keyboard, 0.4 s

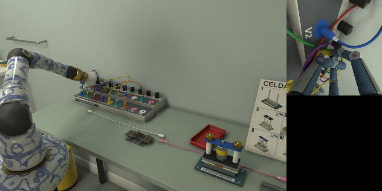R -260 534 1376, 68 51 52, 42 -86 30, 7, tips 0 22 117, 7 -3 140, -6 0 140. Base. Camera 626, -2 41 91, 100 5 0

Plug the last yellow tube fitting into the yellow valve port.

> r6 z6
